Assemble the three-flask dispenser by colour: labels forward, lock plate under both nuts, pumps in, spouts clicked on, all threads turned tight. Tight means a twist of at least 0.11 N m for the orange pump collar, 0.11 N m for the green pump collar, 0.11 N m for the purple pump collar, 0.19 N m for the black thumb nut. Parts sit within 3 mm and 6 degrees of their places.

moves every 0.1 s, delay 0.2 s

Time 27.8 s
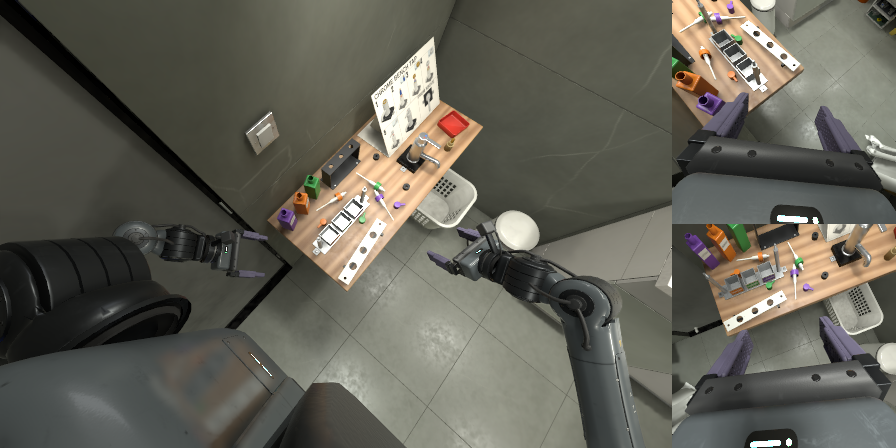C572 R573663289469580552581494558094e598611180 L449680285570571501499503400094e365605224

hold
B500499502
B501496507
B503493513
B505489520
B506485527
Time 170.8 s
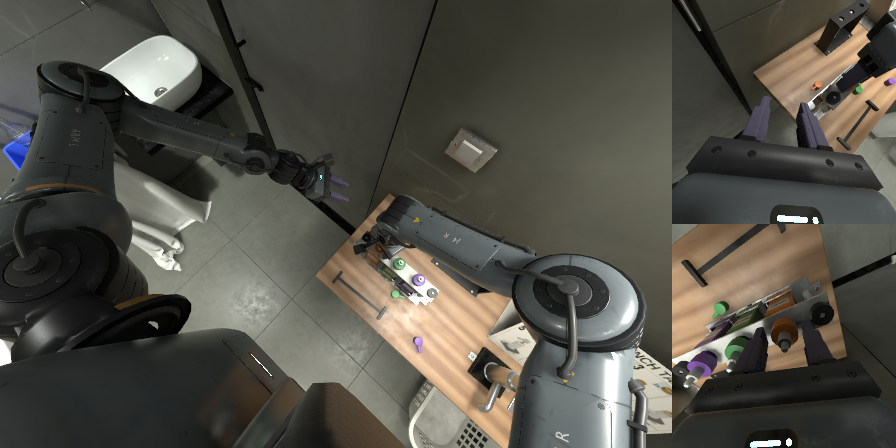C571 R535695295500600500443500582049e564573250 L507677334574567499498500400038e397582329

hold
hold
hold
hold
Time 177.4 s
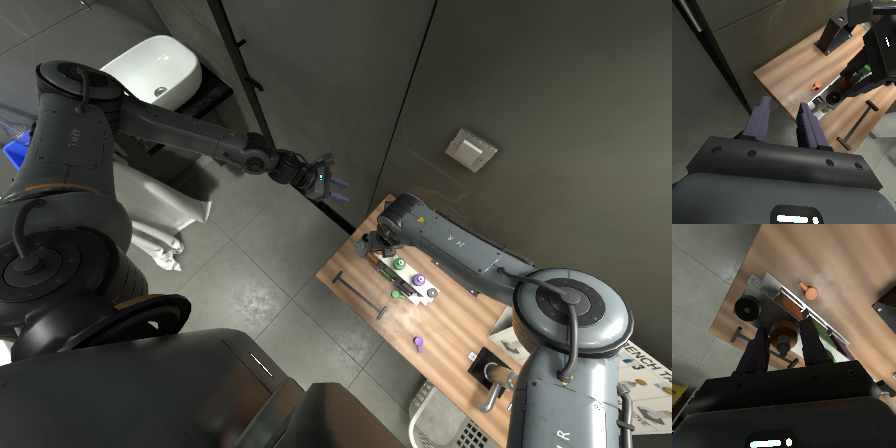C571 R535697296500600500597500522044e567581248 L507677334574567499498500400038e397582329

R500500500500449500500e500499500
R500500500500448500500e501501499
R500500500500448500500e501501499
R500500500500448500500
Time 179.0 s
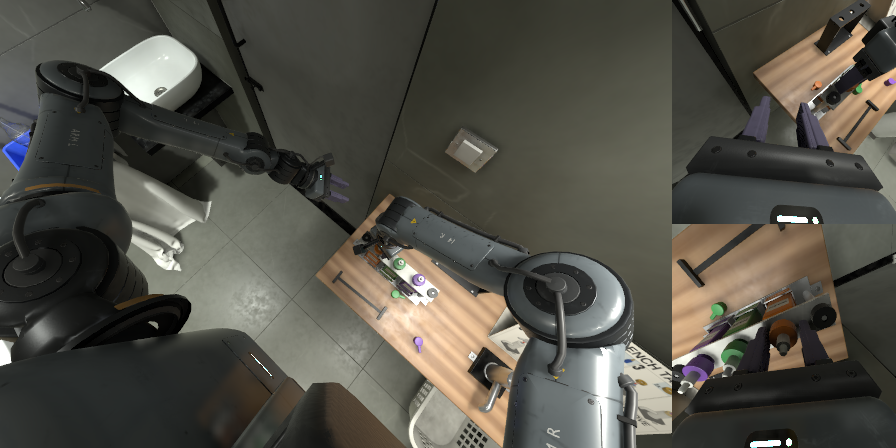C571 R535697296500600500443500582036e562573251 L507677334574567499498500400038e397582329

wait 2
R500500500500522500500
R500500500500544501500
R500500500500551501500
R499500500500551500500
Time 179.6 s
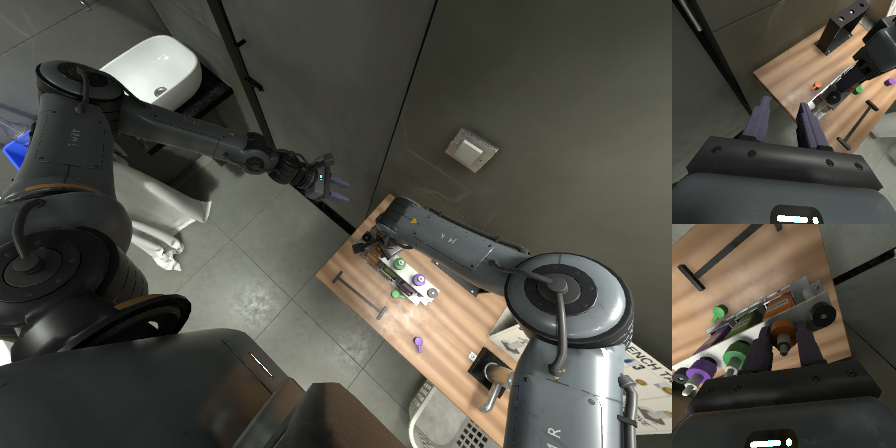C571 R535697296500600500455500589035e563574251 L507677334574567499498500400038e397582329

R499500500500551500500
R500500500500552501500
R500500500500552501500
R499500501500552500500
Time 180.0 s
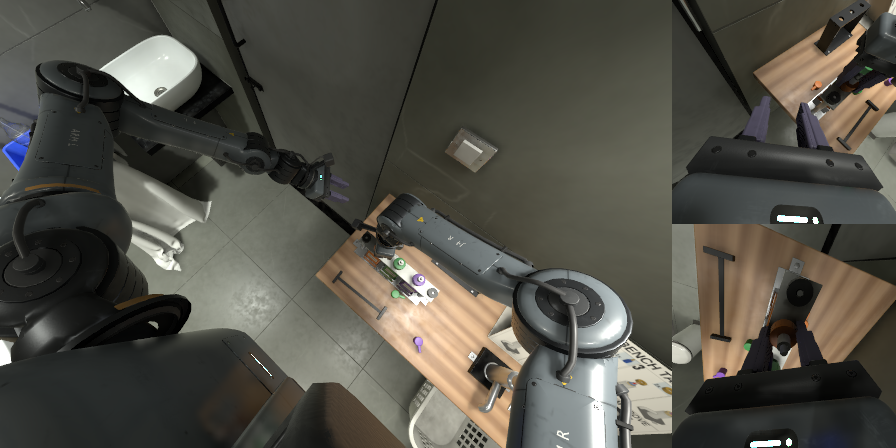C571 R535697295500600500540500592035e569584246 L507677334574567499498500400038e397582329

R499500501500551500500
R500500501500549501500
R500500500500537501500
R500500500501524500500
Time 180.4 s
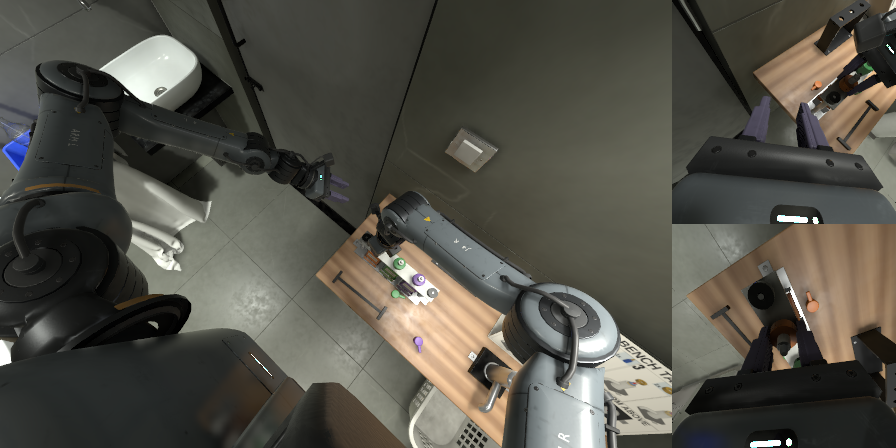C571 R535697295500600500589500546035e570589244 L507677334574567499498500400038e397582329

R500500501501518500500
R500500501500517500500
R500500501500517500500
R500500500500520500500
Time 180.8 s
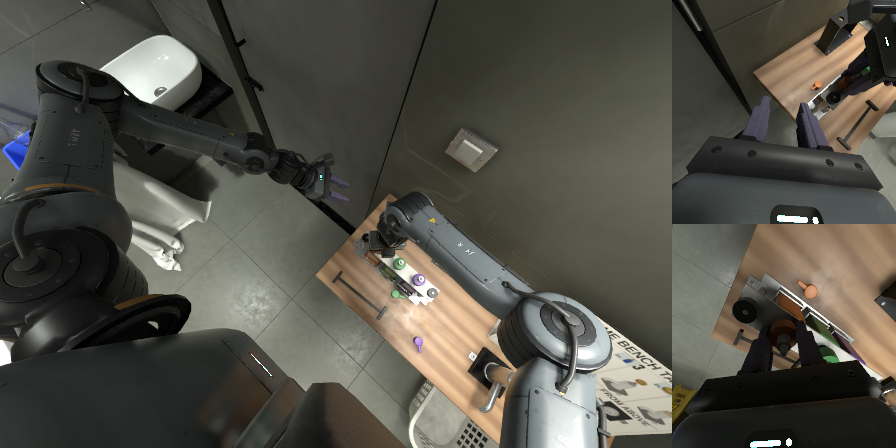C571 R535697295500600500600500503035e571594241 L507677334574567499498500400038e397582329

R500500500501532500500
R500500501501544500500
R500500501500550500500
R500500501500552500500
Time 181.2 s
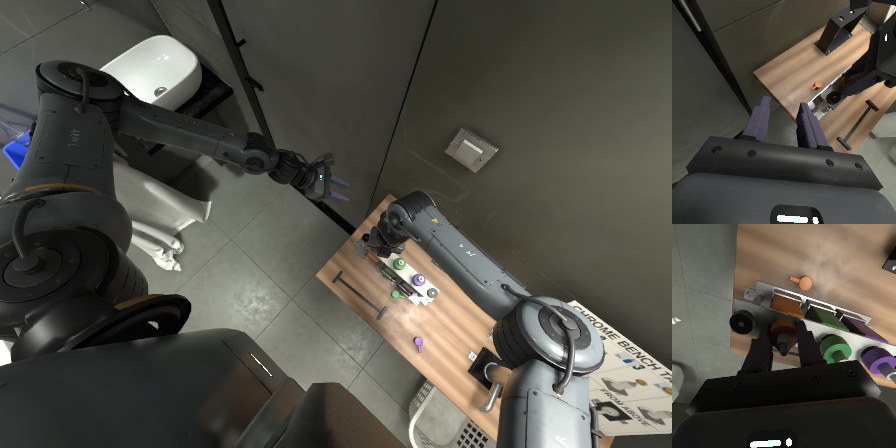C571 R535697295500600500595500468035e571597240 L507677334574567499498500400038e397582329

R500500501500552500500
R501500501500549500500e499506496
R501500500500537500500
R501500500500524500500
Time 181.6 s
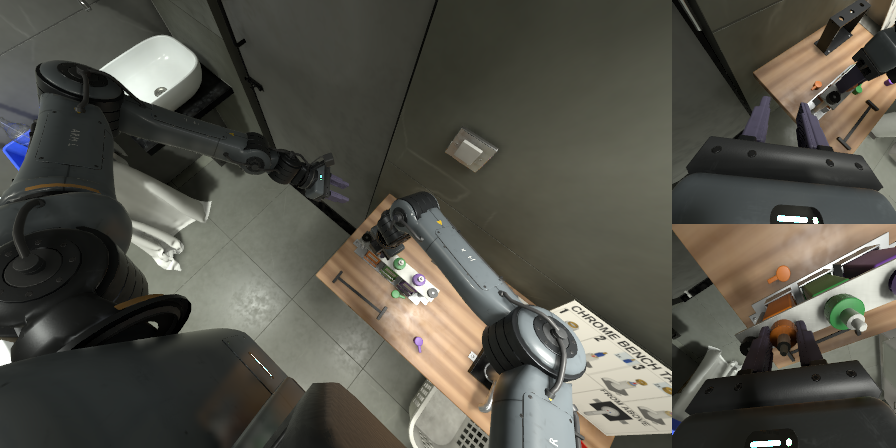C571 R534697295500600500545500411035e570603237 L507677334574567499498500400038e397582329

R500500500500518499500e500501499
R500500500500517499500e501497501
R500500500500517500500e502495501
R501500500500519500500
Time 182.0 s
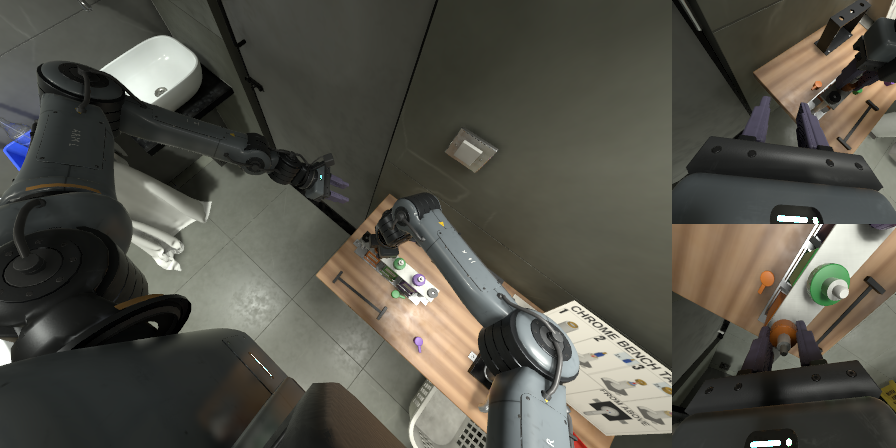C571 R534698295500600500503500400035e570605237 L507677334574567499498500400038e397582329

R501500501500531500500e500500500
R500500501500545500500e500501499
R500500500500551499500e500500500
R501500500500549499500
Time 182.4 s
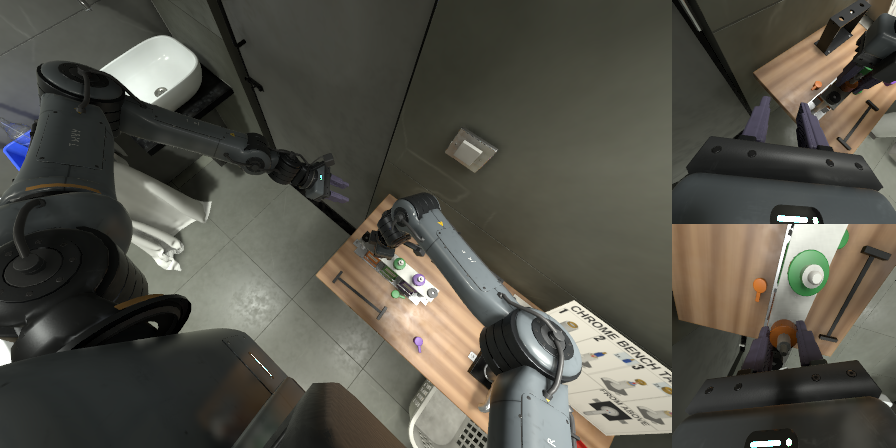C571 R534698295499600500468500405035e570604237 L507677334574567499498500400038e397582329

R500500500500500500500
hold
hold
hold
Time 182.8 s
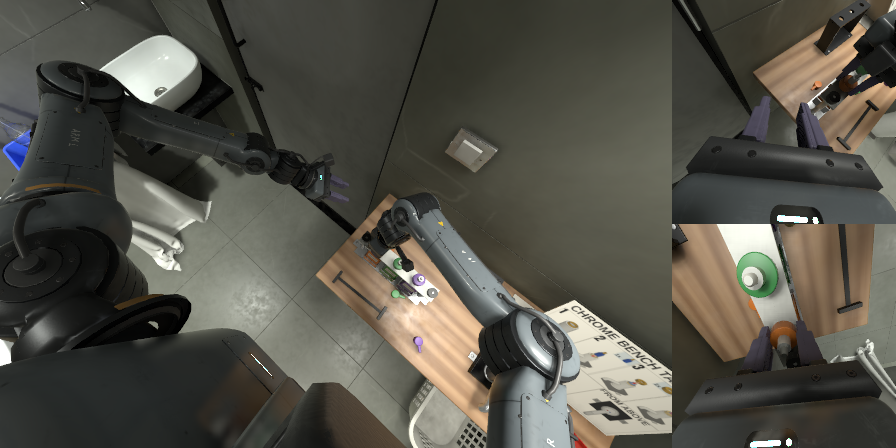C571 R535697295500600500431500428035e570604237 L507677334574567499498500400038e397582330

hold
R499500500500502500500
R499500501500512500500e500500499
R500500501500524500500e500499500
R500500501500530500500
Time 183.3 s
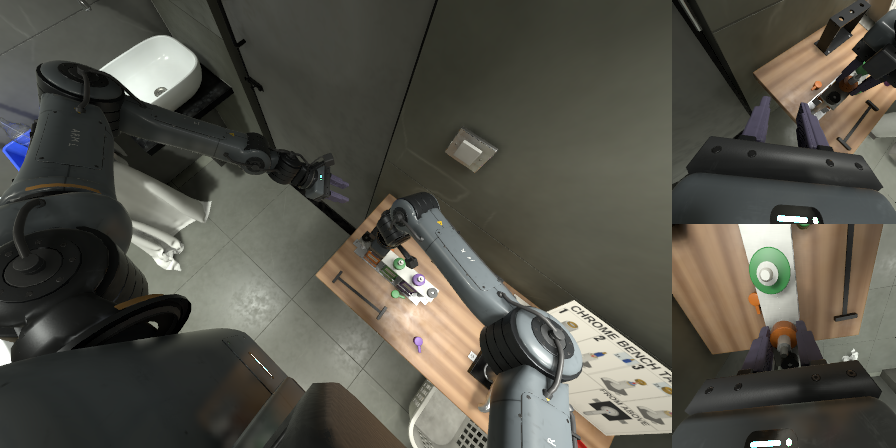C571 R534697295500600500435500424034e570604237 L507677334574567499498500400038e397582329

R500500500500531501500e501501499
R500500501500535501500e502499499
R500500501500534500500
R500500500499522500500
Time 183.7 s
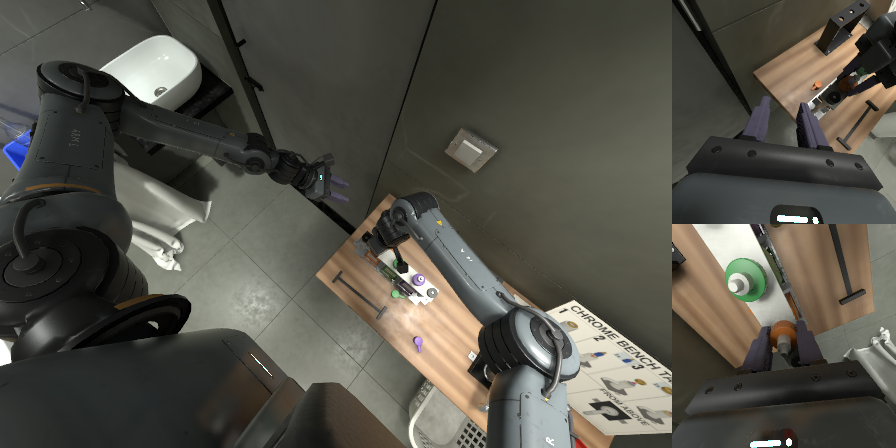C571 R534697295500600500412500452035e570604237 L507677334574567499498500400038e397582330

hold
R500500500500505500500
hold
hold
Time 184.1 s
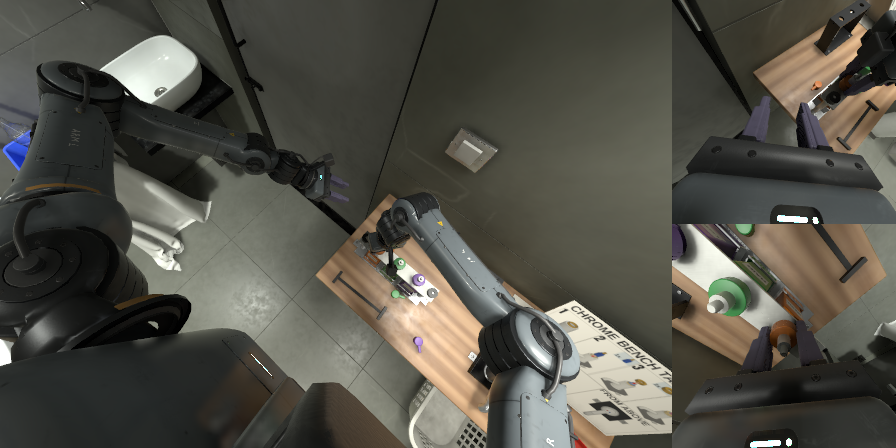C571 R534697295500600500402500479035e570604237 L507677334574567499498500400038e397582329

R500500500500502500511
hold
hold
hold
hold
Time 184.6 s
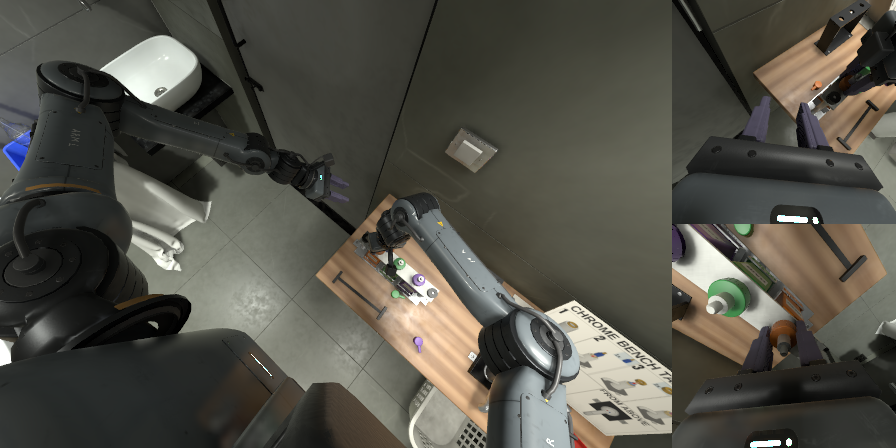C571 R534697295500600500402500481036e570605237 L507677334574567499498500400038e397582329

hold
hold
hold
R500494500e503491503
R500487500500498500503e507482505
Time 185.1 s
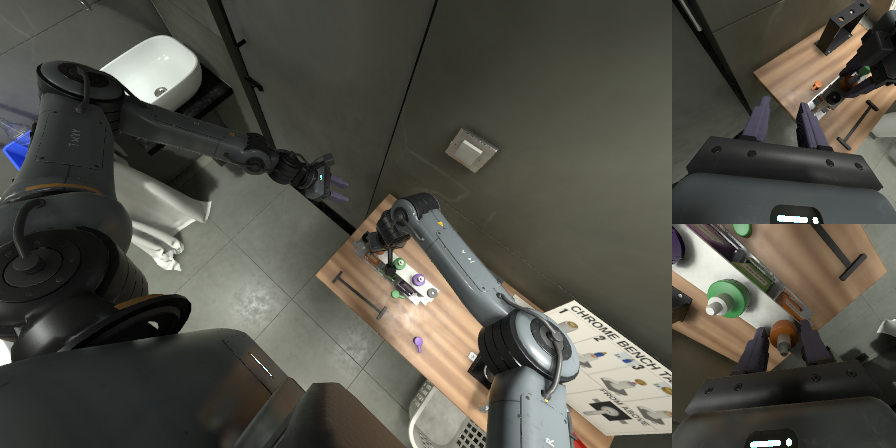C571 R534697295500600500402500482046e570605237 L507677334574567499498500400038e397582329

R502481500500488500500e509473508
R502480498500476500500e509478505
R503483498500465500500
R503489497500458500500
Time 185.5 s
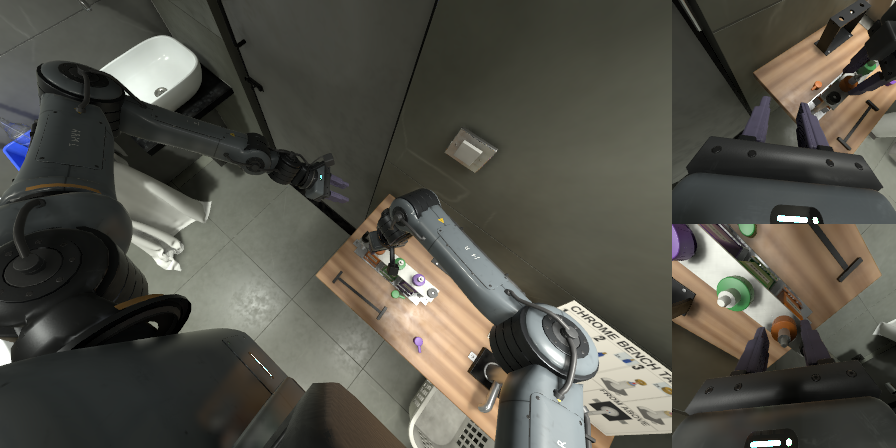C571 R535693295500600500403500475046e573598239 L507677334574567499498500400038e397582329

R504491497500456500500
R504491497500455500500
R504492497500455500500
R504492497500455500500e505481502
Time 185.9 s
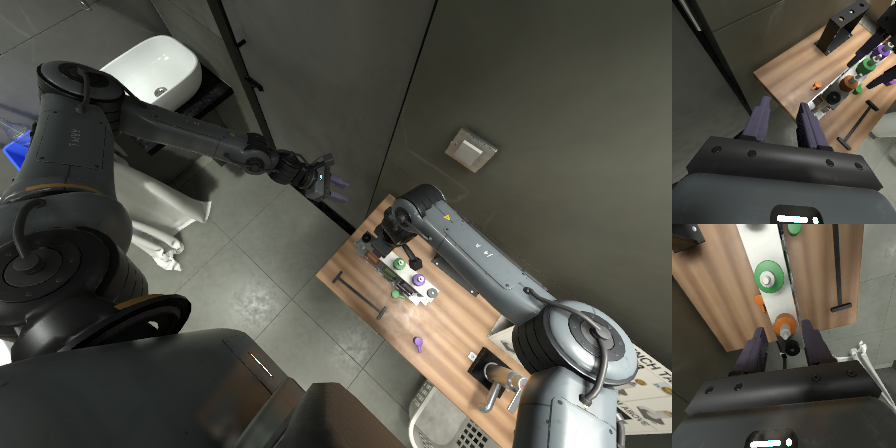C571 R536687294500600500434500425049e576591239 L507677334574567499498500400038e397582329

R504492496500455500500e504479503
R505493496500455500500
R505493495500455500500
R505494495500455500500
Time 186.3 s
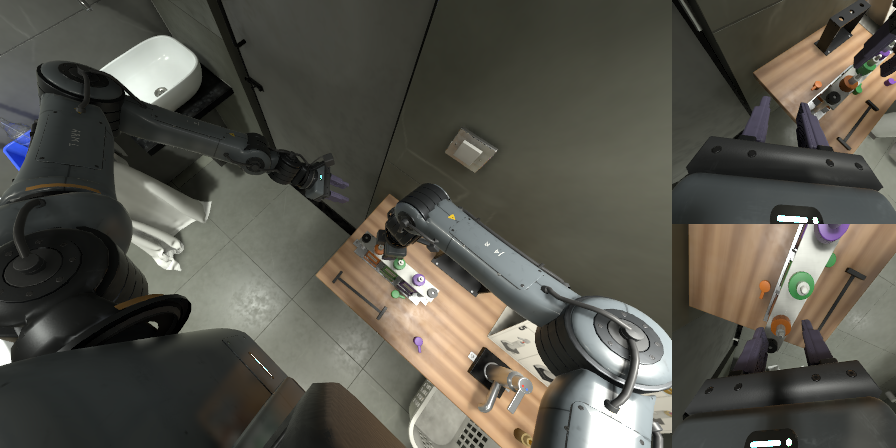C571 R538683293500600500497500400049e578583240 L507677334574567499498500400038e397582329

R507495495500455500500
R507496494500455500500
R507497494500456500500e502480500
R507498494500455500500
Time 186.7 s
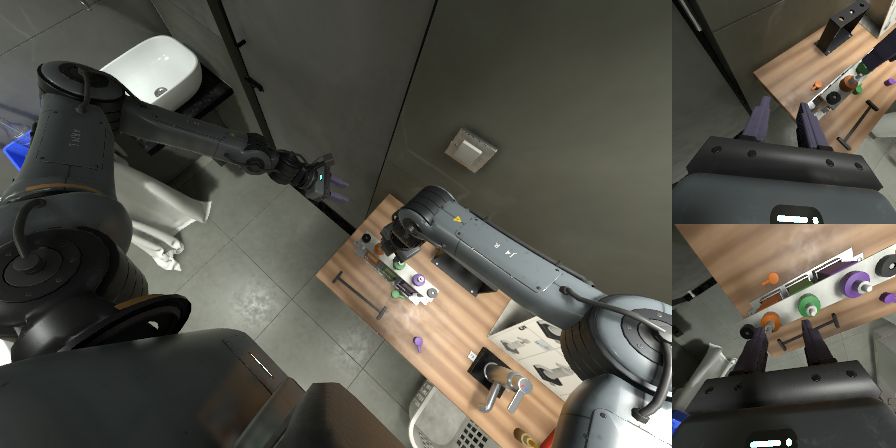C571 R540681290500600500561500421049e580575240 L507677334574567499498500400038e397582329

R507499494500455500500
R507501494500455500500
R506503494500455500500
R506504494500455500500
